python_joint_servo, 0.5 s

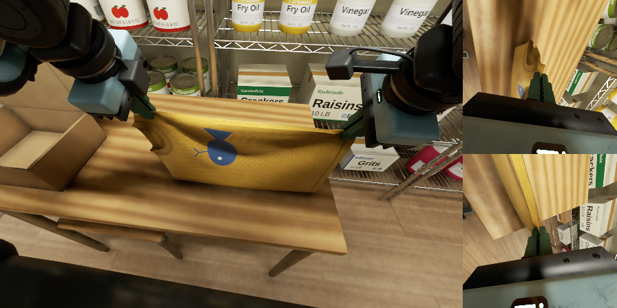R joints 146 44 -92 125 -90 88 -10, 468 -163 1035, 42 1 -91, 91 1 42, 3. L joints 129 50 -70 127 86 -103 166, 462 207 1046, 42 1 -91, 91 1 42, 3. Torso joints 356. Base. Head 8 50. Camera 208 11 1252, 64 9 -77, 14 -99 0
right.servo_j([2.553, 0.776, -1.602, 2.189, -1.578, 1.536, -0.168])
right.gripper.move(0.003)
left.servo_j([2.256, 0.873, -1.218, 2.224, 1.500, -1.790, 2.890])
left.gripper.move(0.003)
torso.move(0.356)
base.move(0.000, 0.000, 0.000)
head.move(0.140, 0.874)

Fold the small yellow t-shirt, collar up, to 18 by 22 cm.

right.servo_j([2.471, 0.796, -1.631, 2.283, -1.581, 1.518, -0.095])
right.gripper.move(0.001)
left.servo_j([2.165, 0.912, -1.242, 2.330, 1.515, -1.767, 2.966])
left.gripper.move(0.001)
